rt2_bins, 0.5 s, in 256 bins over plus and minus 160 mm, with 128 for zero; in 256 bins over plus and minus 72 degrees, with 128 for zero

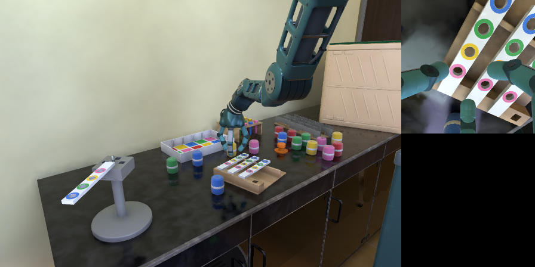R 533 -159 99, 0 0 -100, -98 -20 0, 48, tips 0 -32 152, 28 16 153, -28 16 152. Base. Camera -167 448 475, 79 -52 -32, -56 -83 -4

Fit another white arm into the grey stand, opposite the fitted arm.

0 128 128 121 128 128 128 172 128 128 128 128 128 128 128 128 128 128 128 128
